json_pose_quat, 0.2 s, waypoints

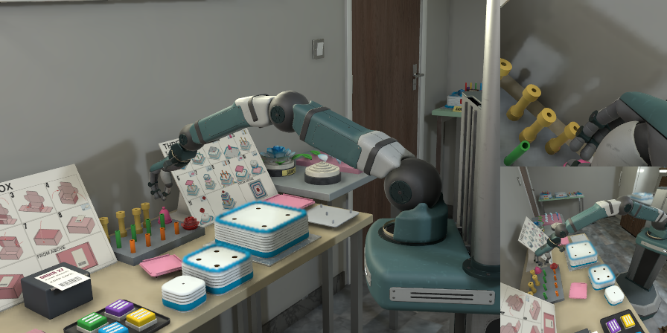R 750 -400 897, 11 -7 -99, 85 -51 13, 9, tips 16 36 122, 23 60 124, 6 61 123. Base. Camera 167 1212 1413, 18 -95 -25, -98 -18 -5
{"arm": {"position": [0.750, -0.400, 0.897], "rotation": [0.058, 0.869, 0.491, 0.031], "gripper": 0.009, "thumb": [0.016, 0.036, 0.122], "index": [0.023, 0.060, 0.124], "middle": [0.006, 0.061, 0.123]}, "base": [0.000, 0.000, 0.000]}

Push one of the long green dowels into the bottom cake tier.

{"arm": {"position": [0.754, -0.406, 0.881], "rotation": [0.063, 0.868, 0.491, 0.033], "gripper": 0.021, "thumb": [0.015, 0.028, 0.124], "index": [0.024, 0.065, 0.125], "middle": [0.007, 0.065, 0.125]}, "base": [0.000, 0.000, 0.001]}
